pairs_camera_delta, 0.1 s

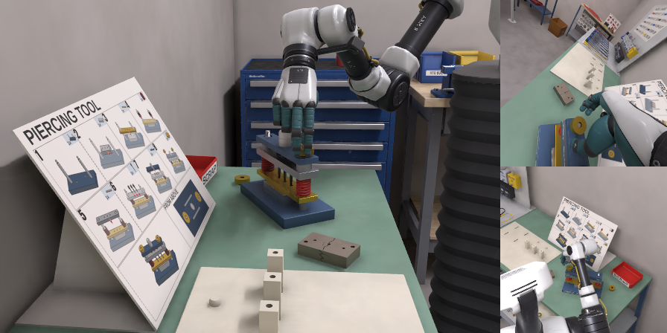R 98 -43 923, 1 95 31, -17 31 -93, 54, tips 15 12 124, 24 82 126, 6 82 126, -10 40 66, -22 39 60. Base. Camera 1263, -2 -95 -31

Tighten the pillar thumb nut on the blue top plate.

position x=+0 y=+6 z=+1 rotation rx=+0.0 ry=-0.2 rz=-0.2 grip=-1 thumb thumb_x=+0 thumb_y=+0 thumb_z=+0 index index_x=+0 index_y=+0 index_z=+0 middle middle_x=+0 middle_y=+0 middle_z=+0 ring ring_x=+0 ring_y=+0 ring_z=+0 little little_x=+1 little_y=+0 little_z=-1 | base forward=+0 left=+0 turn_left=+0.0
